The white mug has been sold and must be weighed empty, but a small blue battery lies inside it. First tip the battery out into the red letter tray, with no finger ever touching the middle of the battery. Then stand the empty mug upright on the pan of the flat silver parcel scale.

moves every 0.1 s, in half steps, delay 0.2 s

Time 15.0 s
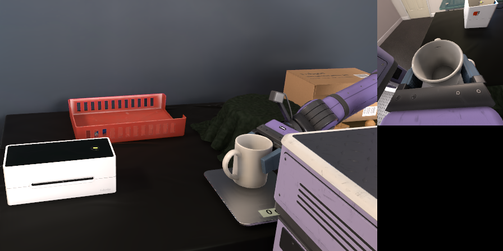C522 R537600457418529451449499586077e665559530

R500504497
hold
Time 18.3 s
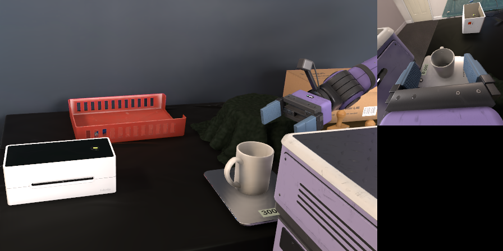C522 R552583464418527450448500586094e681534531

hold
hold
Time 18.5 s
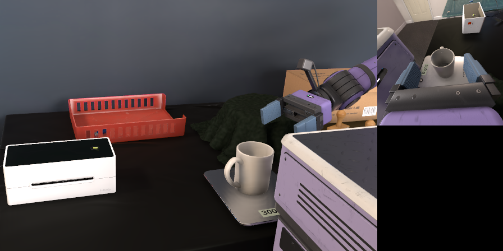C522 R552583464418527450448500586094e681534531

hold
hold
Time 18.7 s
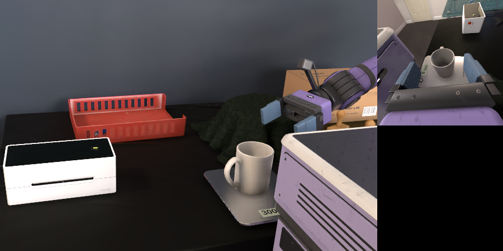C522 R552583464418527450448500586094e681534531

done
